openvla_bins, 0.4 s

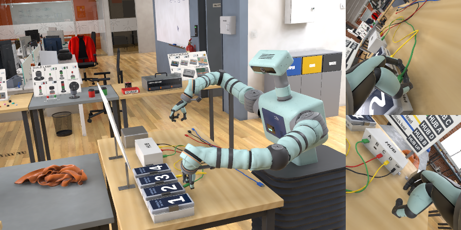R 30 36 1895, 6 96 28, -96 13 -26, 15, tips 14 20 91, 14 59 92, 5 37 62. L 63 285 1395, 5 96 27, 28 25 -93, 0, tips 20 -35 90, 20 -42 91, 5 -38 53. Base. Camera 696, -5 -96 -28

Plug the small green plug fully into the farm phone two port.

128 128 128 128 128 128 47 128 128 128 128 128 128 128 128 128 127 128 128 128 128 128 1 128 127 128 128 128 128 128 128 127 128 128 128
